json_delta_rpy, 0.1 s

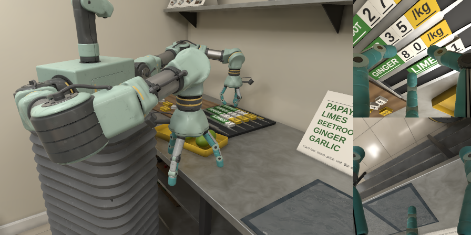R 445 -113 185, -1 0 -100, 0 100 0, 142, tips 0 -82 147, 71 41 147, -71 41 147. L 336 666 112, -1 1 -100, 79 -62 -1, 54, tips 0 35 146, 30 -18 147, -30 -18 146. Base. Camera 681 -619 523, -44 83 -36, 88 47 0

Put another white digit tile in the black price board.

{"right": {"position": {"x": -1.6, "y": 0.6, "z": 0.8}}, "left": {"position": {"x": -1.5, "y": 0.5, "z": 0.0}}, "base": {"forward": -12.4, "left": 5.4, "turn_left": 2.4}}
